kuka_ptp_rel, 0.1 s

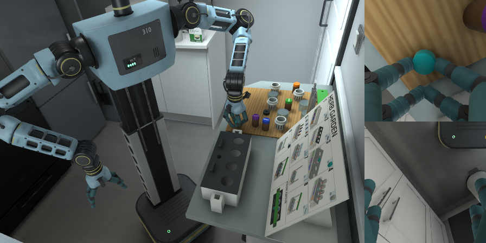R joints -10 83 -50 128 -141 53 149, 212 -319 -5, 0 0 -100, 0 100 0, 112, tips 19 -66 131, 19 66 131, -19 66 131, -19 -66 131. L joints 14 74 -57 126 -130 69 57, 292 282 32, 0 0 -100, 100 6 0, 19, tips 19 16 129, 19 -19 131, -19 -5 126, -19 4 126. Torso joints 905. Base. Camera 906 -324 761, -68 38 -62, 57 81 -14

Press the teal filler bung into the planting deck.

L: PTP_REL {A1 0.27, A2 0.41, A3 0.31, A4 0.83, A5 0.49, A6 0.57, A7 0.24}
L: GRIP(4.2)
